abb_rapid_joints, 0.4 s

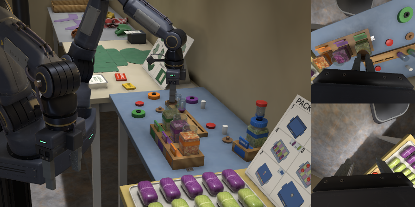R joints 37 7 2 86 -17 75 -19, 353 -502 237, 0 0 -100, 24 97 0, 76. L joints -32 25 -31 100 -9 59 16, 450 199 163, 0 0 -100, -14 99 0, 12. Torso joints 502. Base. Camera 727 -1217 742, -22 90 -39, 97 25 3
T_ROB_R: MoveAbsJ [36.6,7.5,1.7,85.9,-17.1,75.4,-18.5], vmax, fine, tool0;
T_ROB_R: g_MoveTo 75.6;
T_ROB_L: MoveAbsJ [-31.7,25.1,-30.9,100.3,-8.6,59.1,15.9], vmax, fine, tool0;
T_ROB_L: g_MoveTo 12.5;
Set_torso [502.2];
Set_base [0.0,0.0,0.0];

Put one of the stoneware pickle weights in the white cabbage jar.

T_ROB_L: MoveAbsJ [-31.0,25.7,-30.8,101.2,-8.4,57.5,15.6], vmax, fine, tool0;
T_ROB_L: g_MoveTo 6.6;
Set_base [0.0,-0.1,0.0];
